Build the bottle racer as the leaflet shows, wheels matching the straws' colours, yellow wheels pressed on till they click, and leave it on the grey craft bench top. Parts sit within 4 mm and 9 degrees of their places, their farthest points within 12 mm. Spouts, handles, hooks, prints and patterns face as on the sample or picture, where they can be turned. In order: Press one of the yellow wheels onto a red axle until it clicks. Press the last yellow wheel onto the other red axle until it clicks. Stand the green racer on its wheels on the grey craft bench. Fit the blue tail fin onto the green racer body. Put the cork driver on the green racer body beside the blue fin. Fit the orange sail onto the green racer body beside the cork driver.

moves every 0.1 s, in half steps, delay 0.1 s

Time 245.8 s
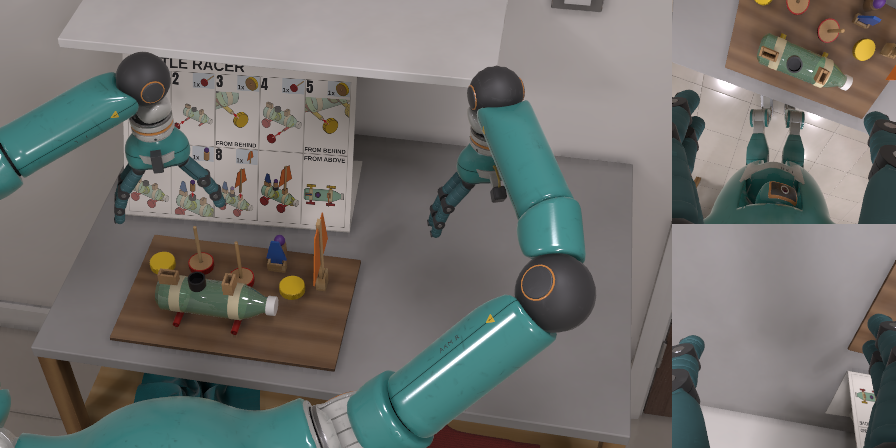C546 R547776522500600501401501487126t500425646i512574647m488574647e558736450 L429771527500600500599500514126t500575645i512426647m488426647e370733486

hold
B500500496
B501500486
B503500472
B504501459
B505501448
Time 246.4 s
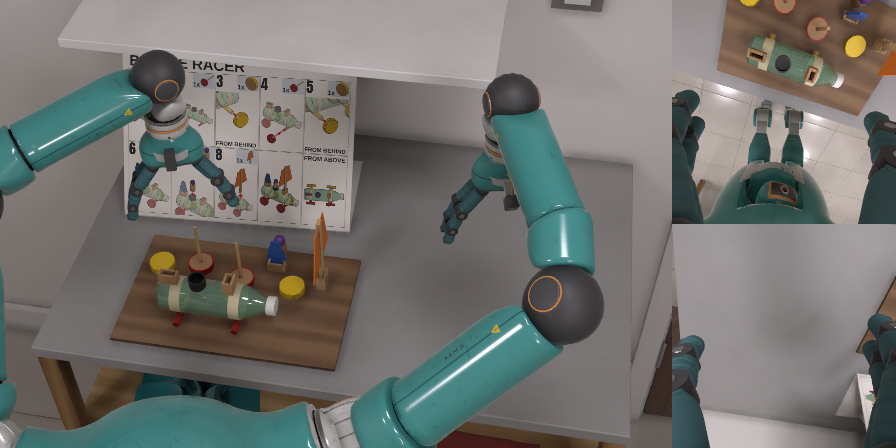C546 R553776516501600501400501493126t500425646i512574647m488574647e559736445 L436770528500600500600500508126t500575645i512426647m488426647e373733490

B506501438
B506500431
B506500428
B507501426
B507501428
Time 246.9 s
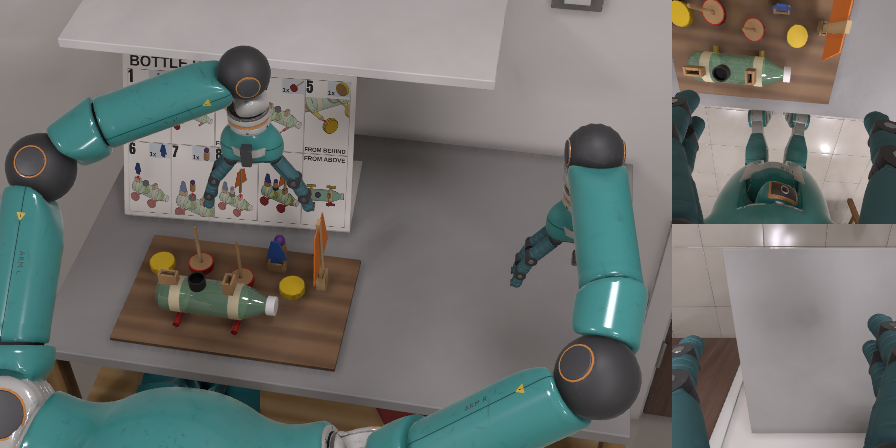C546 R576776488500600501402500518126t500425646i512574647m488574647e564736419 L466771529500600500599500483126t500575645i512426647m488426647e394733507

B506501433
B505500440
B505500449
B504500460
B502501473
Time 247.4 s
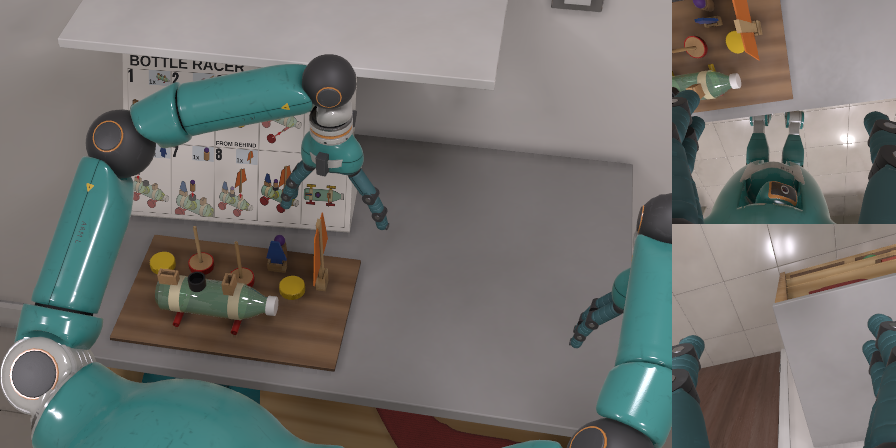C546 R591776456501600501409500541126t500425646i512574647m488574647e563736389 L494771522500600500592500460126t500575645i512426647m488426647e423733519

B501501487
hold
hold
hold
hold
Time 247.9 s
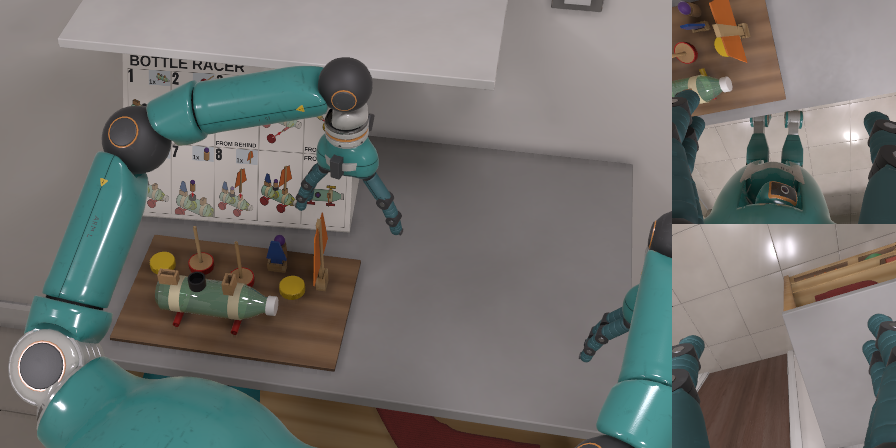C546 R592776453501600500410501543126t500425646i512574647m488574647e562736387 L496771521500600500591500458126t500575645i512426647m488426647e425733520

R499512503503498505500t500501500i500499500m500499500 L488506504t500498500i500502500m500502500
R495526507506494512500t500510500i500490500m500490500 L476516510500502500500t500490500i500510500m500510500
R485548519513488520500t500512500i500488500m500488500 L456530520500506500500t500488500i500512500m500512500
R474564529516482528500t500511500i500489500m500489500 L436542528500508500500t500489500i500511500m500511500
R454572542519476533500t500508499i500490499m500490499 L419552535501508502500t500492500i500511500m500511500
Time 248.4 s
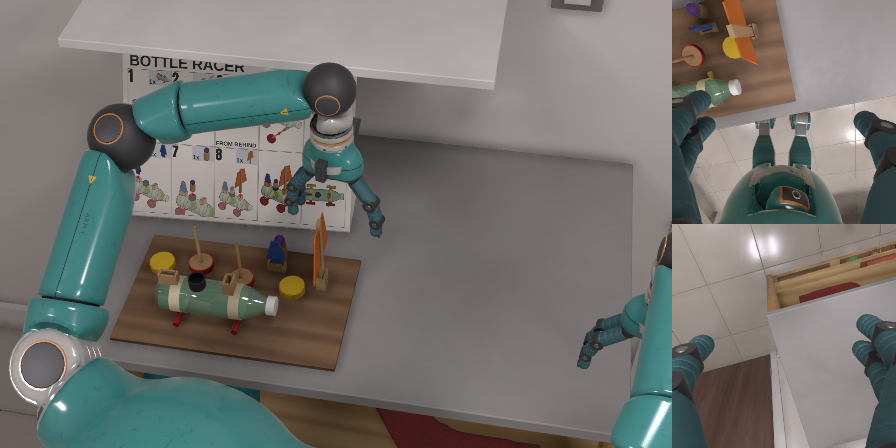C546 R590784456489599507408487537111t500435646i512563647m488563647e566741385 L489775524500600500589500455111t500565646i512437647m488437647e419735523

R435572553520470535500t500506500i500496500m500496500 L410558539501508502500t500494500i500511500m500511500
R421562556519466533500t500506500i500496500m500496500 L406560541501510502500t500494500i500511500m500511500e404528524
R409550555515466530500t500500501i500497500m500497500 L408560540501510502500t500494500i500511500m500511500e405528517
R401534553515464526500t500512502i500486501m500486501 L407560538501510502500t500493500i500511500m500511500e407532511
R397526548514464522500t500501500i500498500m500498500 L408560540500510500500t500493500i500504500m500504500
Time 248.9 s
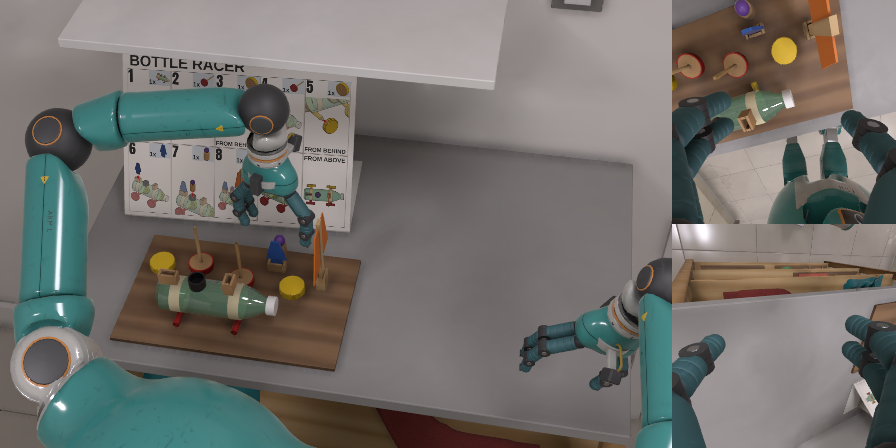C546 R566801472454588514411454500093t500444647i512553647m488553647e580765392 L462793536500600502585501447083t500554646i512454647m488454647e389744532

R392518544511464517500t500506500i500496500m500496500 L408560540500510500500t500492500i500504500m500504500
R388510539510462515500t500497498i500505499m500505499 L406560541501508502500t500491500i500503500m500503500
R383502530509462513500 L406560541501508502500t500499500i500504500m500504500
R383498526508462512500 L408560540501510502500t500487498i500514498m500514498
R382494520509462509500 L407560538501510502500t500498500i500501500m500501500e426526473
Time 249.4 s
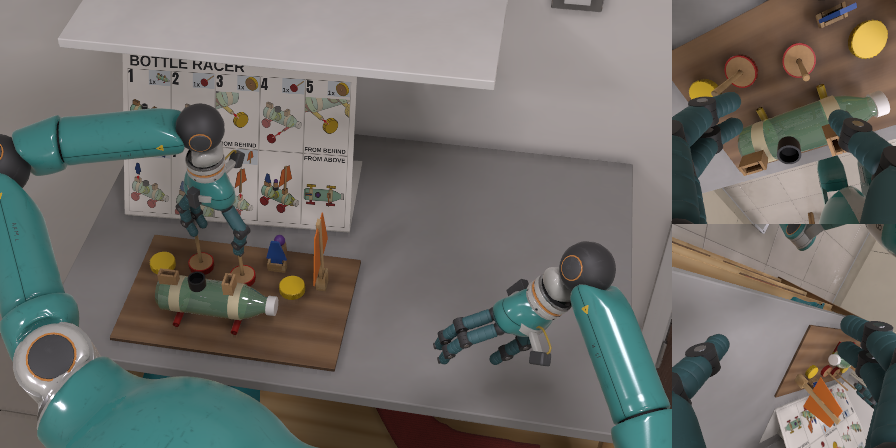C546 R537803481441581504423445469090t500446646i512553647m488553647e585784409 L439808546499600502580502440070t500546646i512459647m488459647e369753530

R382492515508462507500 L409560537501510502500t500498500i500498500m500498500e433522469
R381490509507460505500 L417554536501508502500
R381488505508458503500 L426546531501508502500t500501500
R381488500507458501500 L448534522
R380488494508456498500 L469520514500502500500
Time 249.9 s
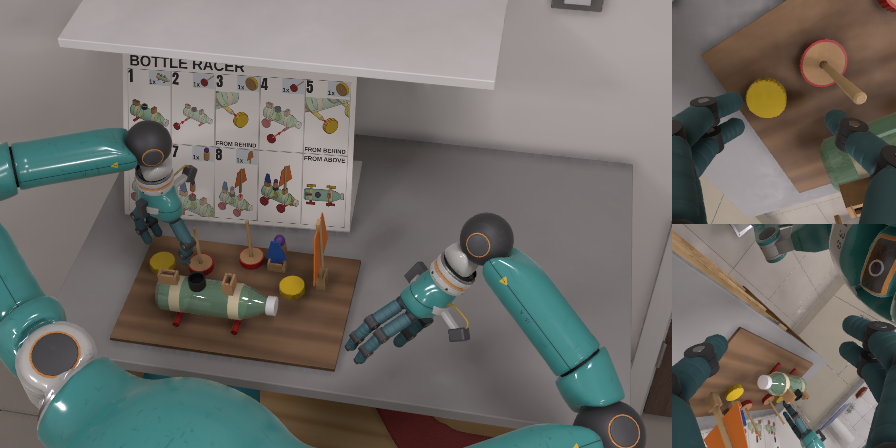C546 R501800483440579484446445436092t500445645i512554646m488554646e577793444 L415824556498600503575503434066t500542646i512459647m488459647e350761522

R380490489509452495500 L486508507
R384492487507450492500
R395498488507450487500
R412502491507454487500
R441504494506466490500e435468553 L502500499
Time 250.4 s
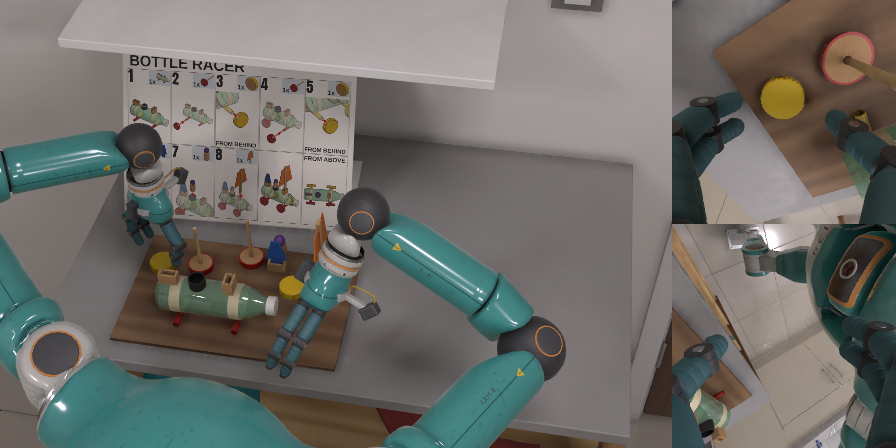C546 R474799480458584467473453416092t500445645i512554646m488554646e559789470 L414825557498600503575503434066t500542646i512459647m488459647e349761521

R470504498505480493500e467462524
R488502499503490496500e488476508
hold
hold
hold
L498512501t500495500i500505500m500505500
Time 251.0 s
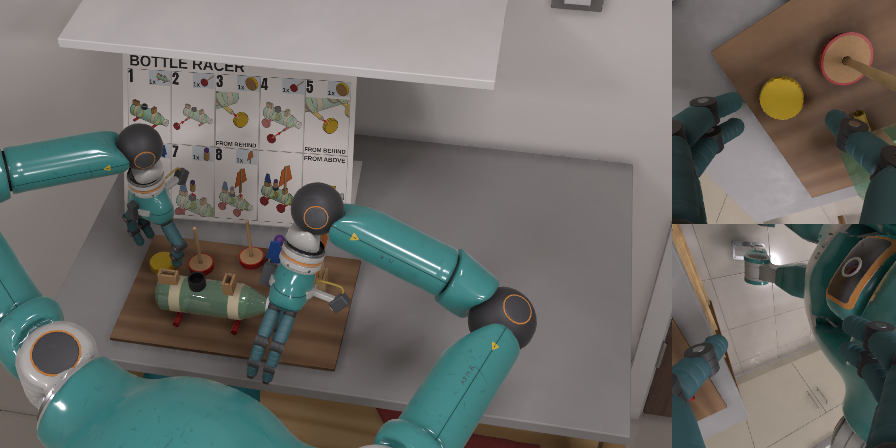C546 R468800479467587464483457411092t500445645i512554646m488554646e549783478 L414825556498600503575503434066t500542646i512459647m488459647e349761521

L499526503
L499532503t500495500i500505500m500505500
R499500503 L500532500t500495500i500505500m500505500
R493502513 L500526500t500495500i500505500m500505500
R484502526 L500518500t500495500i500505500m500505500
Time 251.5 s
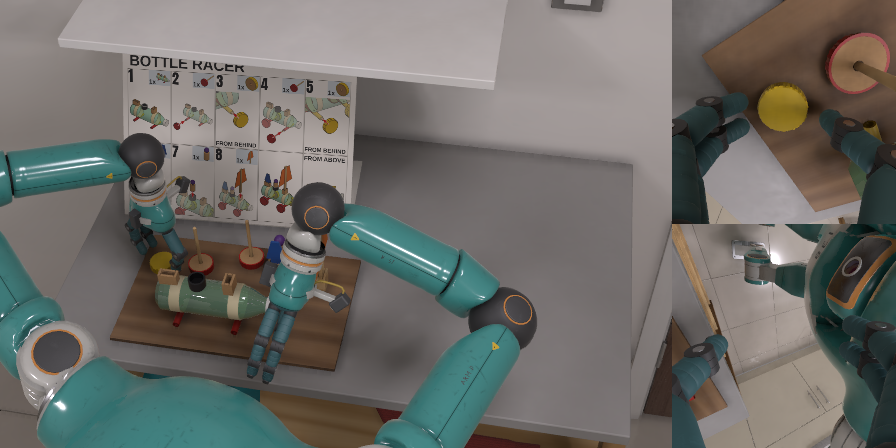C546 R467800480467587464483457411092t500445645i512554646m488554646e548783478 L414832557498600503575503434054t500536646i512465647m488465647e349763522

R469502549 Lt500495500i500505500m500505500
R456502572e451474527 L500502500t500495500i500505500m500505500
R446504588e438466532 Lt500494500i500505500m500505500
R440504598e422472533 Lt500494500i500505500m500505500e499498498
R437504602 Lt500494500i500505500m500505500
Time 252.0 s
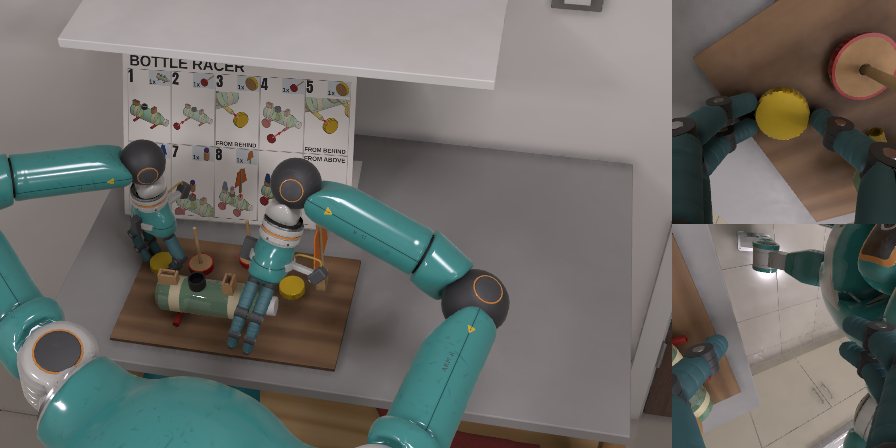C546 R458800495467587463484456412092t500445645i512554646m488554646e538779484 L414833557498600503575503434041t500530646i512471647m488471647e349763522

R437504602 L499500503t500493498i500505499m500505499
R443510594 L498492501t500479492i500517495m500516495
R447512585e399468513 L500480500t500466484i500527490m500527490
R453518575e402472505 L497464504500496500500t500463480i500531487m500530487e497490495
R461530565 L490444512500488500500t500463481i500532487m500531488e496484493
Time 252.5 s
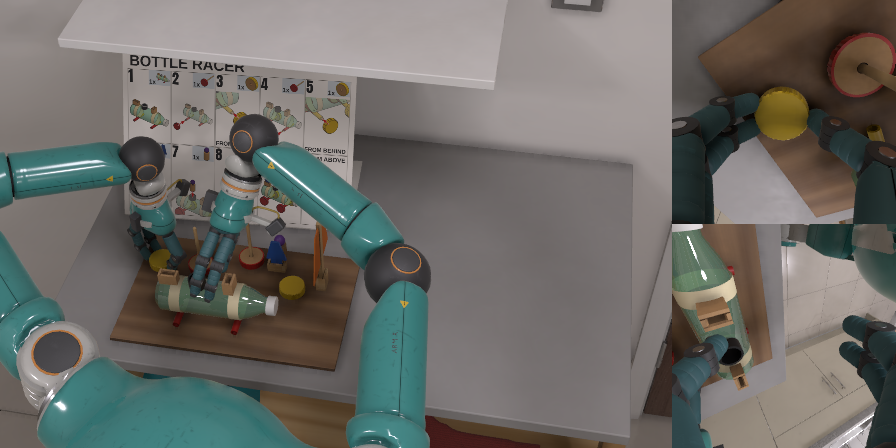C546 R441803523467587462484456412092t500445645i512554646m488554646e505771491 L414831557498600503575503434035t500525645i512473647m488474646e349762521

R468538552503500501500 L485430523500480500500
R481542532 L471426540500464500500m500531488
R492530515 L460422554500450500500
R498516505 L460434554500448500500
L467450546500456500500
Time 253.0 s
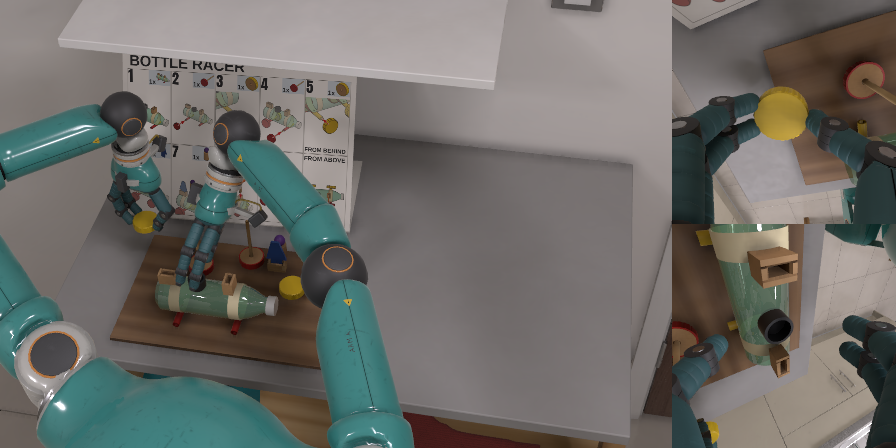C546 R436811532467587463484456412092t500445645i512554646m488554646e491773490 L407813565498600502590502456034t500525645i512473647m488474646e349759520

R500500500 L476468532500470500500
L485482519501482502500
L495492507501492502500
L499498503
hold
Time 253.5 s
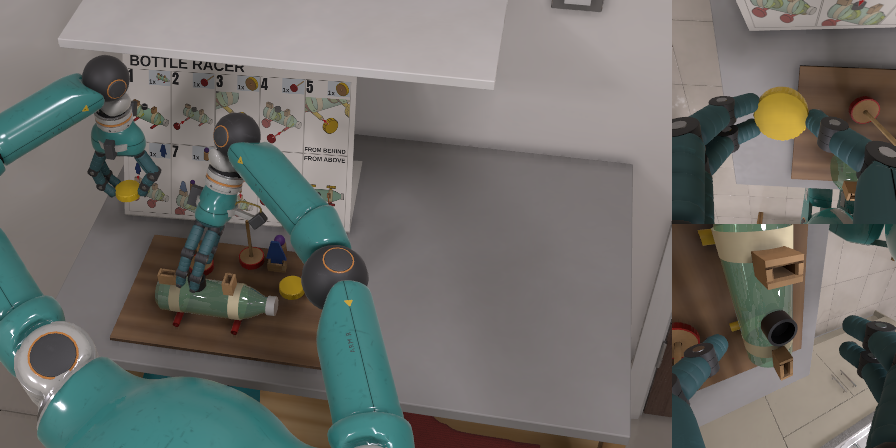C546 R435812532467587463484456412092t500445645i512554646m488554646e491773490 L401805573498600501598502480034t500525645i512473647m488474646e350758521

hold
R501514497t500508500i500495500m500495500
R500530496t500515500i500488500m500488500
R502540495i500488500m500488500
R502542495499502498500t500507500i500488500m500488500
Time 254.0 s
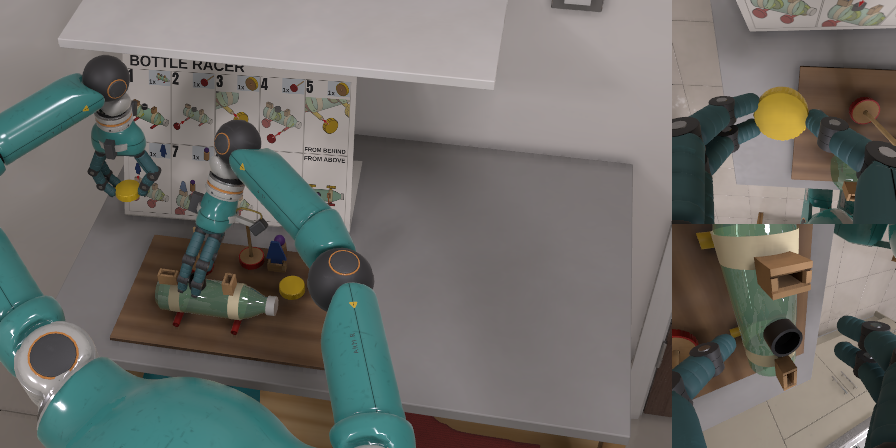C546 R435816532467587463484456411075t500455645i512547646m488547646e493775491 L401805573498600501598503480034t500525645i512473647m488474646e350758521

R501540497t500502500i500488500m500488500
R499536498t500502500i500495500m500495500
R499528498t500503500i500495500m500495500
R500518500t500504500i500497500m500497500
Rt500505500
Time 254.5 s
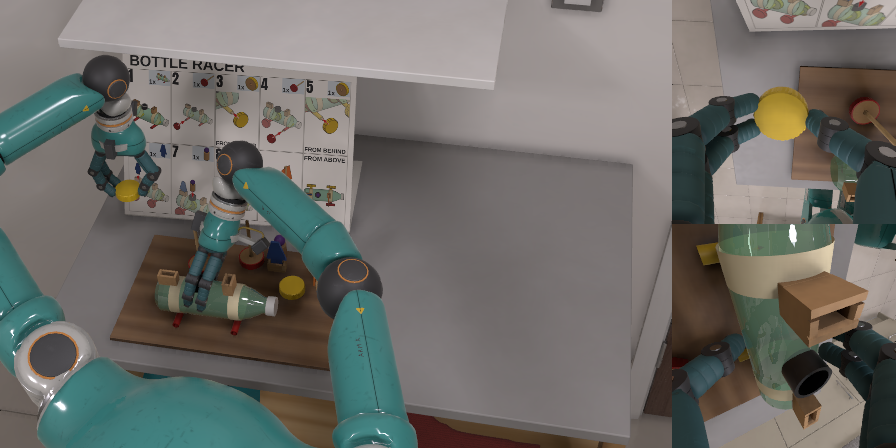C546 R436825531467587463483456412058t500460645i512536647m488536647e496781491 L401805573498600501598503480034t500525645i512473647m488474646e350758521

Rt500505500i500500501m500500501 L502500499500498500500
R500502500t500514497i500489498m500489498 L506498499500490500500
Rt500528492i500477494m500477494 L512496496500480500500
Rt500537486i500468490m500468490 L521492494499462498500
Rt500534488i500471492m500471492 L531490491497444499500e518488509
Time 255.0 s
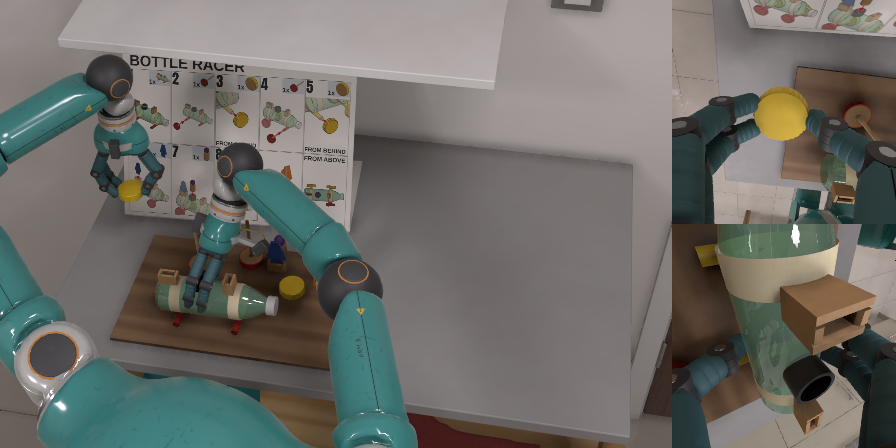C546 R436826531467587463483456412053t500464645i512534646m488534646e496782491 L404804572498600501600502497034t500525645i512473647m488474646e352758522

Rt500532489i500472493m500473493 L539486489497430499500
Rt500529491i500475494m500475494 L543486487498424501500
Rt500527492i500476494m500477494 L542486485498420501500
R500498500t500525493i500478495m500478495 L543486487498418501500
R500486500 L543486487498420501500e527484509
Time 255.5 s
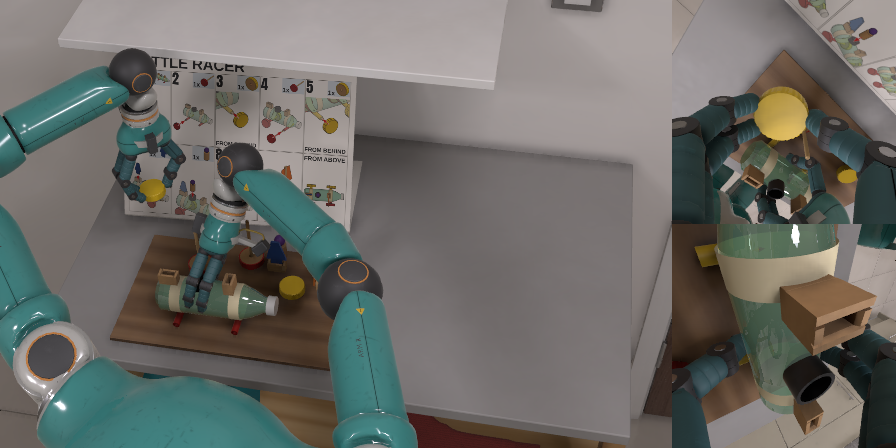C546 R436826531468587463483456412053t500464645i512534646m488534646e496782491 L415800569498600497578503563034t500525645i512473647m488474646e359755526

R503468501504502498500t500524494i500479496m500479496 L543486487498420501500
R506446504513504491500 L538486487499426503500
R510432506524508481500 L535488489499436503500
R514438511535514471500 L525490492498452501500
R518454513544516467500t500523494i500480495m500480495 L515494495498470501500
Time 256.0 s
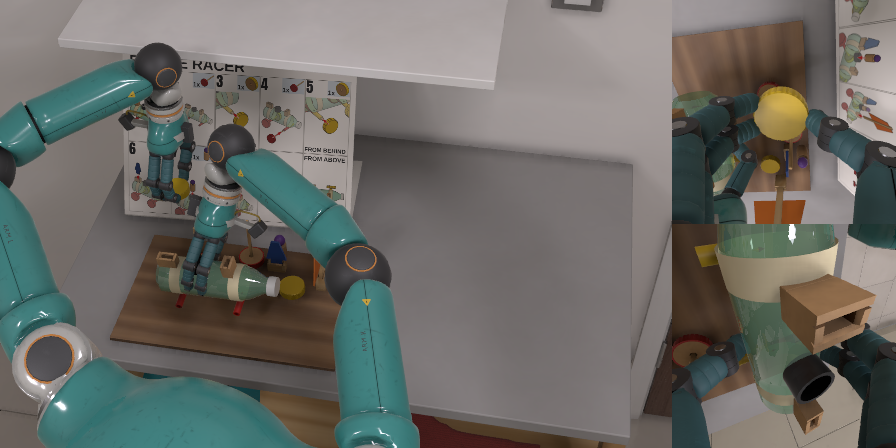C546 R438814532475594476475470408053t500464645i512534647m488534647e499773491 L425797566499600495529505595034t500525645i512473647m488474646e364752527

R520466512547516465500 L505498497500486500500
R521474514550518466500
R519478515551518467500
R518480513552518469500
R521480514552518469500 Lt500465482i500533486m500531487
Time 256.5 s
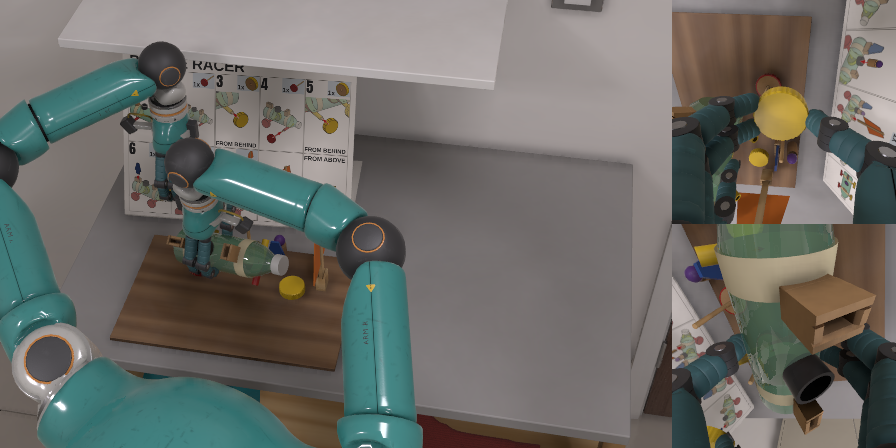C546 R444805538510595529457530415053t500464645i512534647m488534646e504754486 L426796565500600495520505598034t500525645i512473647m488474646e365751528

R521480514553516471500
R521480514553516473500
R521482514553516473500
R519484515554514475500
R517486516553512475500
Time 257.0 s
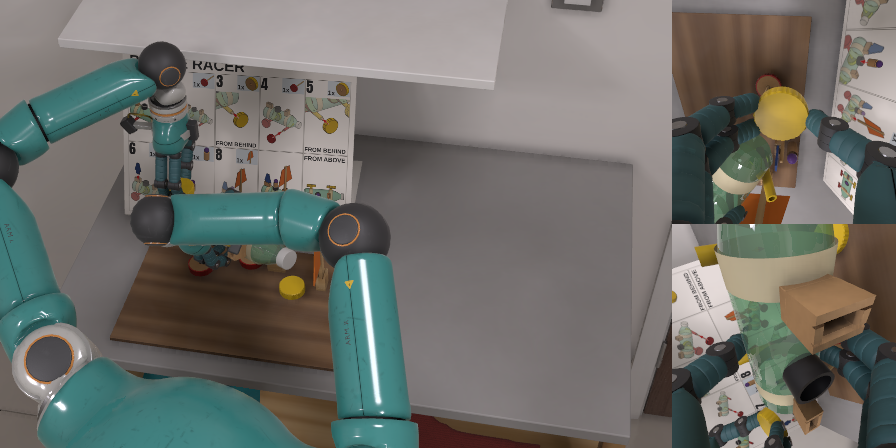C546 R450799543539563567461577450053t500464645i512534647m488534646e497745482 L426796565500600495520505598034t500525645i512473646m488474646e365751528

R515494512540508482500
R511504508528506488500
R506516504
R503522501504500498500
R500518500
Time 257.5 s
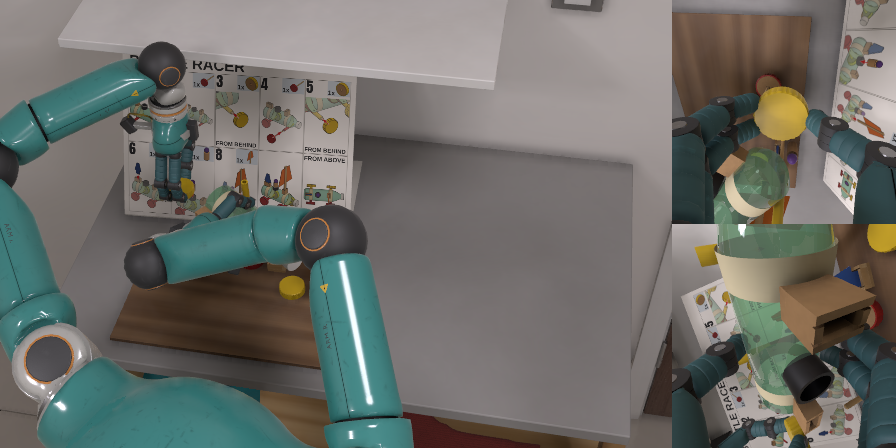C546 R453800545548542577468590471053t500464645i512534646m488534646e491746482 L426796565500600495520505598034t500525645i512473646m488474646e365751528

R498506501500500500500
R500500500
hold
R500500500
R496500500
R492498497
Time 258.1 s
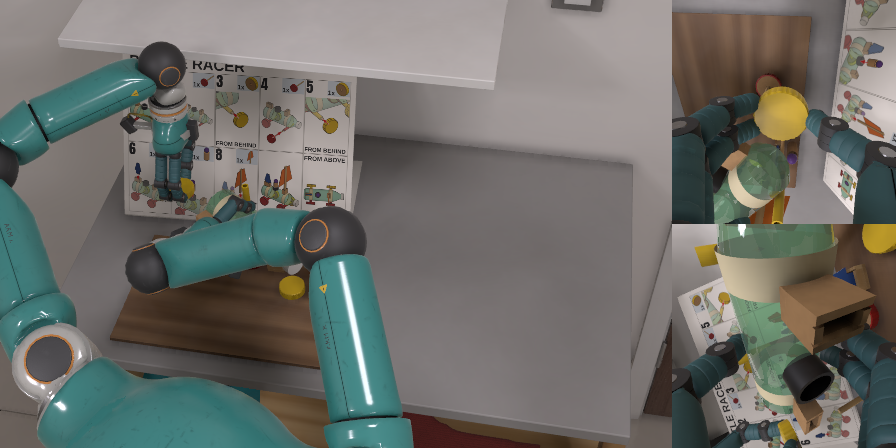C546 R453801545548542577468590471053t500464645i512534647m488534646e491747482 L426796565500600495520505598034t500525645i512473646m488474646e365751528

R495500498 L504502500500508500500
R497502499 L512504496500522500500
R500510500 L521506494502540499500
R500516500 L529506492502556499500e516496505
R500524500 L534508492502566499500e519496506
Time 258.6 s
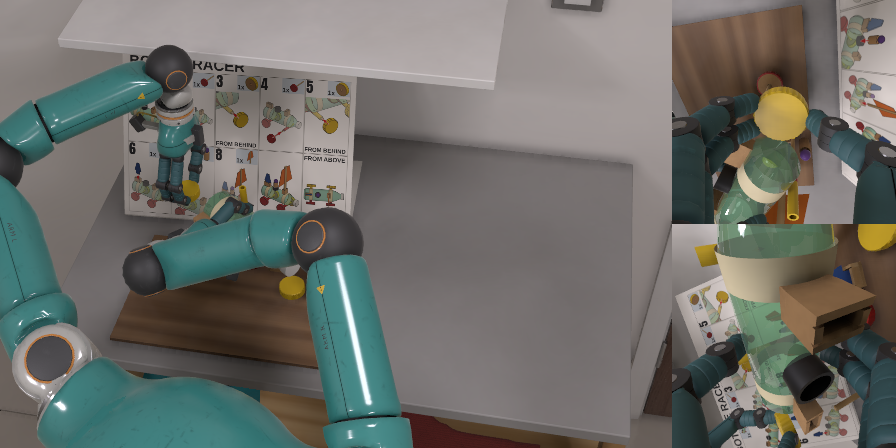C546 R452802545548542577468590471053t500464645i512534647m488534646e490747482 L429797564499600496541504591034t500525645i512473646m488474646e367752529

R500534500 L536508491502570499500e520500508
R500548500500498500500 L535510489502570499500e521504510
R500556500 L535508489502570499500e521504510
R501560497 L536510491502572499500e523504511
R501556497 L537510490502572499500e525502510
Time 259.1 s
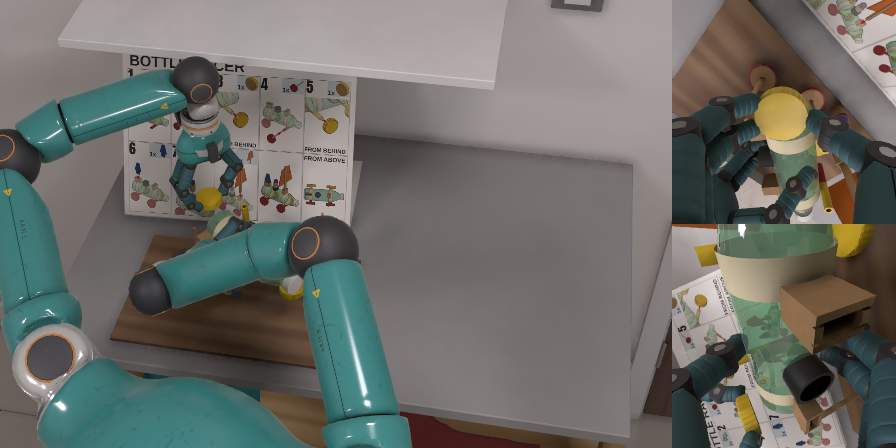C546 R452816545547542577468590471053t500464645i512534646m488534646e488755485 L440800562498600499592502540034t500525645i512473646m488474646e374752532

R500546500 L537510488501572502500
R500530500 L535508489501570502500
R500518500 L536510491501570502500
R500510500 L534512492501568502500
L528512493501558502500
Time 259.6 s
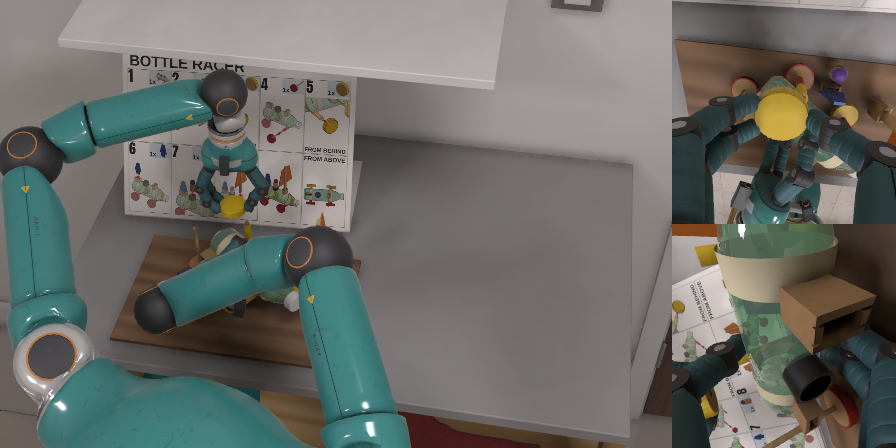C546 R452824545547542577468590471053t500464645i512534647m488534646e486760486 L450803559496600503597504475034t500525645i512473646m488474646e382754535

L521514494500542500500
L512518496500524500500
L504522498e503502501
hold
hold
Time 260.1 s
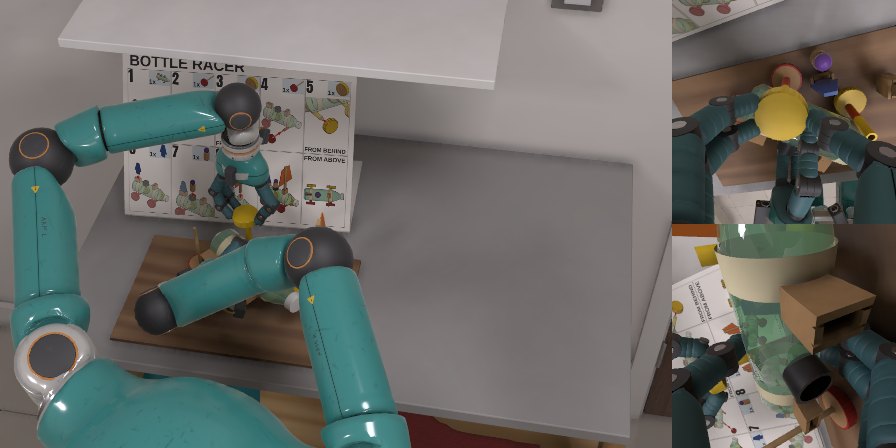C546 R452824545547542577468590470053t500464645i512534647m488534646e486760487 L452807558496600504589505455034t500525645i512473646m488474646e384755535

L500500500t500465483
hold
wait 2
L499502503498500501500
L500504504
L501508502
